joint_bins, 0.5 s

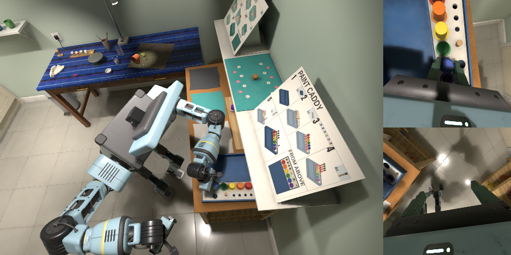R joints 8 131 37 105 126 -84 35, 469 -334 233, 0 0 -100, 0 -100 0, 110. L joints 123 7 -87 95 64 -98 96, 546 -17 83, 42 11 -90, 19 -98 -4, 29. Torso joints 304. Base. Camera 672 -261 1127, -35 41 -84, 87 48 -12

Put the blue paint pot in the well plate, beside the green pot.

128 128 128 128 128 128 128 255 125 128 126 129 125 130 129 50 128 128 128 128
